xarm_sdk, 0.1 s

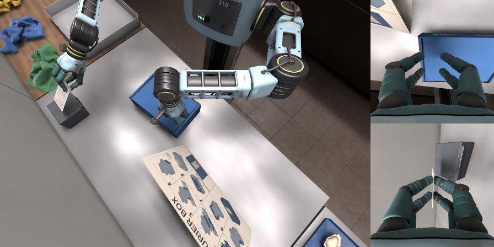R 661 -331 1010, 78 -19 -59, -57 15 -81, 0, tips 19 -4 130, 19 7 130, -19 5 130, -19 -6 130. L 520 81 974, 0 0 -100, -10 -100 0, 29, tips 18 23 131, 19 -22 131, -19 -23 131, -19 23 131. Base. Camera 680 253 1577, -24 -19 -95, -55 83 -2
right.set_servo_cartesian([661.5, -330.9, 1010.1, -126.3, 0.3, -103.8])
right.set_gripper_position(0)
right.move_thumb(18.6, -4.2, 130.5)
right.move_index(18.6, 6.6, 130.0)
right.move_middle(-18.6, 5.3, 130.0)
right.move_ring(-18.6, -5.6, 129.9)
left.set_servo_cartesian([520.5, 80.8, 973.8, -179.8, 0.0, -5.5])
left.set_gripper_position(222)
left.move_thumb(18.5, 22.9, 131.3)
left.move_index(18.6, -22.4, 130.8)
left.move_middle(-18.6, -22.5, 131.0)
left.move_ring(-18.6, 22.7, 131.2)
base.move(0.0, 0.0, 0.0)

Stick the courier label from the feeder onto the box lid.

right.set_servo_cartesian([615.0, -269.0, 1006.6, -123.3, 0.4, -102.3])
right.move_thumb(18.6, 11.1, 121.9)
right.move_index(18.6, -13.5, 118.2)
right.move_middle(-18.6, -15.6, 117.4)
right.move_ring(-18.6, 13.6, 118.8)
left.set_servo_cartesian([520.2, 81.4, 974.4, -179.8, -0.1, -5.4])
left.set_gripper_position(226)
left.move_thumb(18.5, 23.1, 131.3)
left.move_index(18.6, -22.8, 130.9)
left.move_middle(-18.6, -22.6, 131.1)
left.move_ring(-18.6, 23.0, 131.2)
base.move(-0.1, 0.1, 0.0)
